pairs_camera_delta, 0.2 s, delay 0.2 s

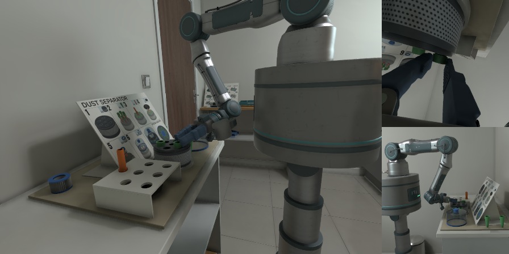R -30 51 672, -76 47 -46, 58 15 -80, 28. Base. Camera 1177, -6 -97 -23

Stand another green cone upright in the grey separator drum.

position x=+0 y=+3 z=+0 rotation rx=+0.1 ry=+0.0 rz=-0.1 grip=-4 | base forward=+0 left=+0 turn_left=+0.0
